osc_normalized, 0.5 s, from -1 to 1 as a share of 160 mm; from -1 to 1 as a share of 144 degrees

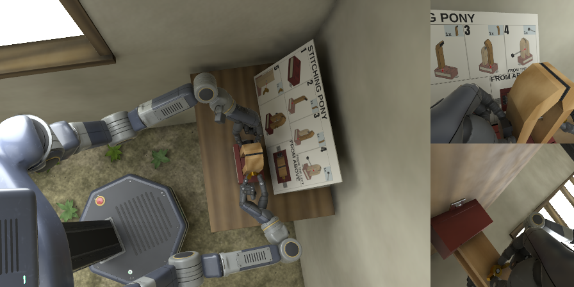R 553 -67 945, 47 88 7, -83 47 -31, 9, tips 15 30 124, 15 65 125, 7 43 74, -10 41 66, -21 39 59. L 587 41 952, -20 -61 -76, -95 31 0, 16, tips 16 -25 124, 15 -68 125, 6 -45 63, -10 -43 56, -22 -42 51. Base. Camera 402 -115 2169, 7 16 -98, 90 -43 0

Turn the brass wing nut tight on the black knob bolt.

[-0.034, -0.126, -0.004, -0.105, -0.355, -0.004, 0.81, -0.013, -0.005, -0.001, 0.000, 0.000, 0.000, 0.000, 0.000, 0.000, 0.000, 0.000, 0.000, 0.000, 0.000, 0.000, -0.002, 0.000, 0.001, 0.000, 0.000, 0.000, 0.97, 0.000, 0.000, 0.000, 0.000, 0.000, 0.000, 0.000, 0.000, 0.000, 0.000, 0.000, 0.000, 0.000, 0.000, 0.000, 0.000, 0.000, 0.000]
